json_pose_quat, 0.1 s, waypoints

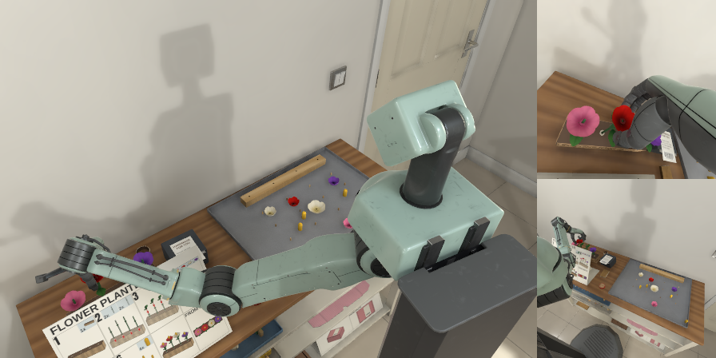R 530 603 196, 1 0 -100, 100 -6 1, 53, tips 20 18 149, 31 90 150, 8 91 150, -13 49 78. Base. Camera -337 438 1215, 68 -30 -67, -41 -91 -1
{"arm": {"position": [0.530, 0.603, 0.196], "rotation": [0.001, 0.729, 0.684, 0.004], "gripper": 0.053, "thumb": [0.020, 0.018, 0.149], "index": [0.031, 0.090, 0.150], "middle": [0.008, 0.091, 0.150], "ring": [-0.013, 0.049, 0.078]}, "base": [0.000, 0.000, 0.000]}

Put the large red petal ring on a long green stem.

{"arm": {"position": [0.530, 0.603, 0.184], "gripper": 0.052, "thumb": [0.020, 0.019, 0.149], "index": [0.030, 0.089, 0.150]}, "base": [0.000, 0.000, -0.001]}
